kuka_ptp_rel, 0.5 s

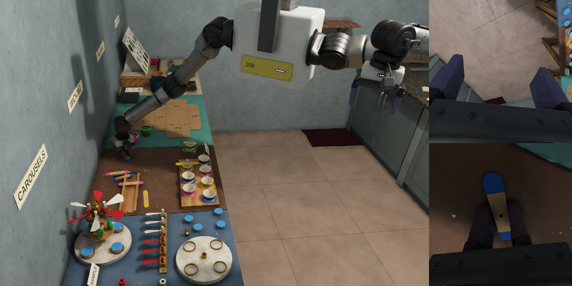R joints -11 38 16 50 47 -60 75, 208 -666 12, 0 0 -100, -90 43 0, 24. L joints 147 78 -127 122 109 -100 42, 368 402 627, 0 0 -100, 0 -100 0, 94. Torso joints 597. Base. Camera 1298 408 1000, -76 -39 -53, -47 88 3

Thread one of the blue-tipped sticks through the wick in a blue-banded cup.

R: PTP_REL {A1 -4.20, A2 1.01, A3 1.56, A4 7.40, A5 0.44, A6 -3.26, A7 2.62}
R: GRIP(15.8)
L: PTP_REL {A1 -0.02, A2 0.00, A3 -0.01, A4 0.05, A5 0.01, A6 0.04, A7 0.05}
